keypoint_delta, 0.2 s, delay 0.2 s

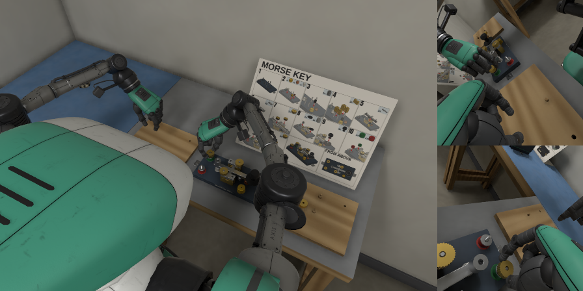R -22 797 642, 0 100 0, -100 0 -9, 2, tips 2 35 124, 28 60 125, 7 45 69, -10 42 61, -22 41 56. L -223 756 721, 0 100 0, -87 0 50, 15, tips 15 -25 124, 15 -68 126, 6 -43 74, -10 -40 66, -21 -39 59. Base. Camera 849, 0 77 64, 100 -1 0

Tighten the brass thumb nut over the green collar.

R500501500495499500504499501t512505498i492494497m500500500l500500500 L500500500504500498496500502t500500500i500500500m500500500r500500499l500500500 B500500500
